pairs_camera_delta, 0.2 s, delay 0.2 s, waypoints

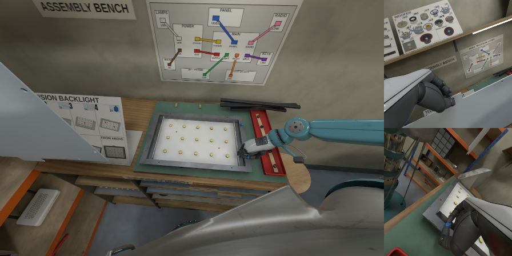R 230 126 615, -6 61 79, -99 -10 0, 2, tips 18 33 106, 18 57 108, 6 44 70. L -449 -106 148, 40 45 80, 0 87 -49, 0, tips 14 -42 124, 20 -53 125, 4 -54 124. Base. Head -20 52. Camera 613, 0 -62 -79

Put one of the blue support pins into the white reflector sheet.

R: position x=-33 y=-28 z=-5 rotation rx=+0.0 ry=+0.4 rz=-0.3 grip=-2 thumb thumb_x=+0 thumb_y=+4 thumb_z=-3 index index_x=+2 index_y=-8 index_z=-5 middle middle_x=+0 middle_y=+0 middle_z=-4 | L: position x=+0 y=+0 z=-1 thumb thumb_x=+3 thumb_y=-24 thumb_z=-11 index index_x=-1 index_y=+19 index_z=-10 middle middle_x=+1 middle_y=+9 middle_z=-5 | base forward=+0 left=+0 turn_left=+0.0 | head pan=+0.1 tilt=+0.0
